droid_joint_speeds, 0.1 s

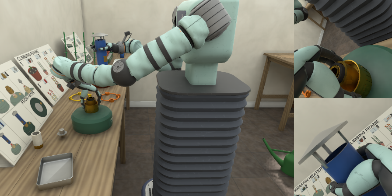R joints 0 15 -9 131 35 -43 95, 451 -133 314, 49 87 -4, 87 -49 0, 22, tips 13 21 103, 17 65 107, 3 46 104. L joints 56 11 -34 50 120 -129 -62, 458 48 102, 0 0 -100, 82 57 0, 53, tips 12 -5 105, 18 -71 105, 3 -71 105. Torso joints 342. Base. Camera 246 894 495, -4 -92 -39, -100 3 2

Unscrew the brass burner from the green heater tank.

[0.00, 0.01, 0.01, -0.01, 0.02, 0.01, 0.00, 0.92, 0.000, 0.000, 0.000, 0.000, 0.000, 0.000, 0.000, 0.000, 0.000, -0.66, 0.34, 0.19, 1.19, -0.88, 1.31, 1.27, 0.53, 0.003, -0.031, -0.015, -0.001, 0.021, -0.005, -0.002, 0.009, -0.005, 0.000, 0.000, 0.000, 0.00]
